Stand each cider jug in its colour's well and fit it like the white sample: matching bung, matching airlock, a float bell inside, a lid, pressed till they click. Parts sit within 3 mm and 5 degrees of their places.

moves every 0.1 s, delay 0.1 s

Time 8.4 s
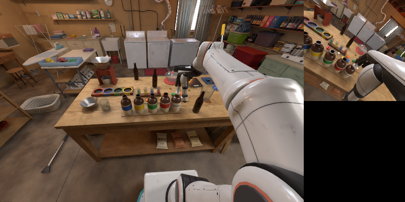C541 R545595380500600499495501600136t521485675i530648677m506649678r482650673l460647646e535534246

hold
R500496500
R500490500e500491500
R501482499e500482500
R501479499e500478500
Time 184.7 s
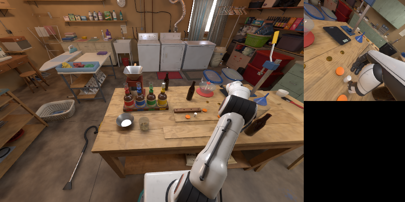C541 R675666411500600500597500526035t522538676i534595678m509595678r486557594l470555585e582573319

R499513502
R499517501
R499514500t499501501i500499501m500497500
R499510498t499507501i500493501m500491500
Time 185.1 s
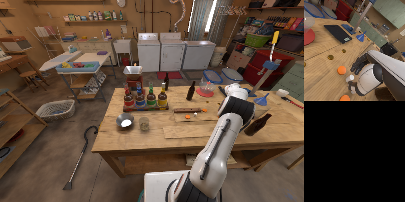C541 R674672412500600500597500526035t522538676i534595678m509594678r486557594l470555585e583576320

R499504499t500511500i500488500m500489499
Rt500506500i499493500m500494500
Rt500505500i499495500m500497500
Rt500502499i499499499m500499499l500500499
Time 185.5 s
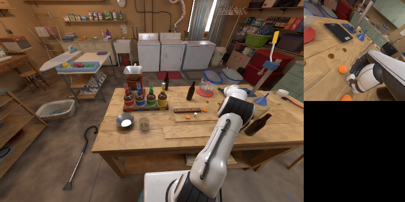C541 R674674412500600500597500526017t521547677i533585679m509585678r486557594l470555585e583576321

Rt500503499i500498499r500500497l500501497
Rt500504499i500497499m500496499r500500496l501500496
Rr500500496l501501496
R499496499t500504499r500501496
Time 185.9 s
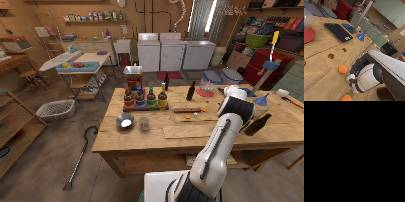C541 R674674412500600500597500526015t521547677i534584678m509584678r486557590l470556581e583576321

R497485499500499500500m500498499l500501498
R494472499500497500500
R484462499500495500500
R471462499500494500500
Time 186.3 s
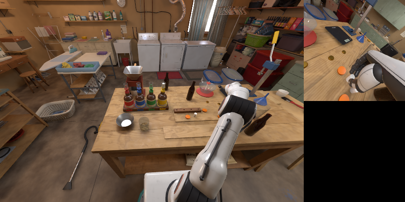C541 R671664412500600500595500530015t521547677i534584678m509583678r486558587l470557579e581570318

R459466500500494500500
R450473500500493500500
R446478501499493501500
R445480501499493501500
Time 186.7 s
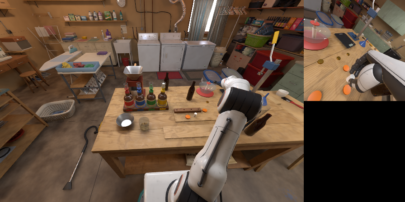C541 R652652413501600501592499539015t521547677i534584678m509583678r486558587l470557579e569556311

R445481502499493501500
R445481501499493501500
R446481502500493501500
R445480502500493502500
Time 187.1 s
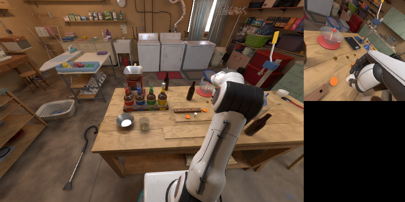C541 R629644414501600501588498548015t521547677i534584678m509583678r486558587l470557579e558547304

R445480503499493502500
R445481503499493501500
R446482503499493501500
R446481503499493501500
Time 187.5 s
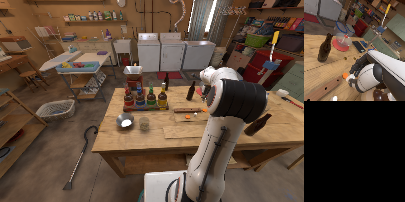C541 R609637415501600500583499556015t521547677i534584678m509583678r486558587l470557579e551543299

R445480504500493502500
R446481505500493502500
R446481505499493501500
R446481505499493501500
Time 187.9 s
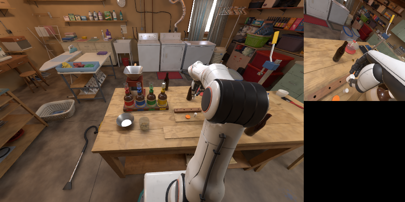C541 R583627418501600500576499565015t521547677i534584678m509583678r486558587l470557579e543539292

R446481506500493501500
R447480506500492501500
R447481506499492502500
R446480507499493502500
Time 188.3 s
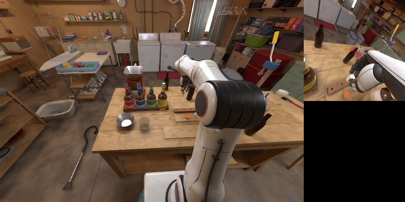C541 R563620420501600501569499572015t521547677i534584678m509583678r486558587l470557579e539538290

R446481507500493501500
R446481507500493501500
R447481508500493501500
R447480508500493501500
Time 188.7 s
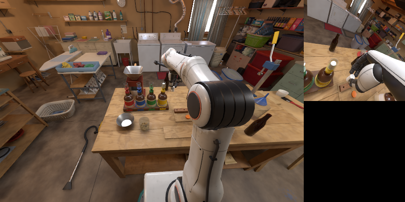C541 R537611424501600500561499579015t521547677i534584678m509583678r486558587l470557579e533539291

R447481508500492501500
R448481509500492501500
R447481509499493501500
R448480509500493501500
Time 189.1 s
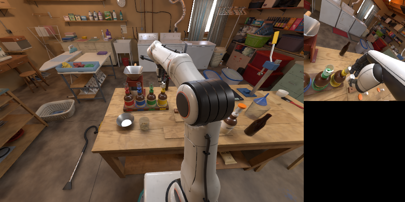C541 R517604428501600500553499585015t521547677i534584678m509583678r486558587l470557579e529540295

R449480509500493501500
R449480509500493502500
R448481510500493501500
R449482510500493501500
